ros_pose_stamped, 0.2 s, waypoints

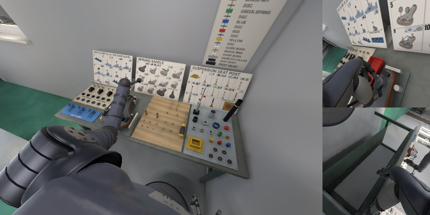R 229 -164 702, 95 -2 -30, -5 98 -22, 96, tips 15 -12 123, 21 106 124, 4 106 125, -13 107 122, -28 104 102. L 514 594 862, 2 -1 -100, -39 -92 0, 0, tips 17 -35 106, 18 -57 108, 6 -44 74, -10 -40 66, -21 -39 59. Head 32 49. Camera 117 41 1449, 56 35 -75, 52 -85 0
right_pose: {position: {x: 0.2292, y: -0.1638, z: 0.7024}, orientation: {x: -0.083, y: 0.801, z: -0.074, w: 0.588}}
right_gripper: {position: 0.0960}
right_thumb: {thumb_x: 0.0150, thumb_y: -0.0121, thumb_z: 0.1231}
right_index: {index_x: 0.0211, index_y: 0.1057, index_z: 0.1242}
right_middle: {middle_x: 0.0040, middle_y: 0.1063, middle_z: 0.1253}
right_ring: {ring_x: -0.0125, ring_y: 0.1067, ring_z: 0.1216}
right_little: {little_x: -0.0281, little_y: 0.1044, little_z: 0.1022}
left_pose: {position: {x: 0.5137, y: 0.5940, z: 0.8616}, orientation: {x: 0.980, y: -0.200, z: 0.008, w: 0.002}}
left_gripper: {position: 0.0001}
left_thumb: {thumb_x: 0.0173, thumb_y: -0.0353, thumb_z: 0.1064}
left_index: {index_x: 0.0184, index_y: -0.0571, index_z: 0.1080}
left_middle: {middle_x: 0.0062, middle_y: -0.0437, middle_z: 0.0740}
left_ring: {ring_x: -0.0096, ring_y: -0.0399, ring_z: 0.0661}
left_little: {little_x: -0.0210, little_y: -0.0390, little_z: 0.0594}
head: {pan: 0.551, tilt: 0.849}

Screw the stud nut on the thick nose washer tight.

right_pose: {position: {x: 0.2294, y: -0.1637, z: 0.7022}, orientation: {x: -0.087, y: 0.799, z: -0.073, w: 0.590}}
right_thumb: {thumb_x: 0.0149, thumb_y: -0.0120, thumb_z: 0.1231}
right_ring: {ring_x: -0.0126, ring_y: 0.1067, ring_z: 0.1216}
left_pose: {position: {x: 0.5143, y: 0.5943, z: 0.8615}, orientation: {x: 0.993, y: -0.114, z: 0.005, w: -0.002}}
left_gripper: {position: 0.0000}
left_thumb: {thumb_x: 0.0172, thumb_y: -0.0333, thumb_z: 0.1064}
left_index: {index_x: 0.0184, index_y: -0.0521, index_z: 0.1080}
left_middle: {middle_x: 0.0062, middle_y: -0.0440, middle_z: 0.0745}
left_ring: {ring_x: -0.0097, ring_y: -0.0399, ring_z: 0.0663}
left_little: {little_x: -0.0207, little_y: -0.0390, little_z: 0.0594}
head: {pan: 0.556, tilt: 0.852}
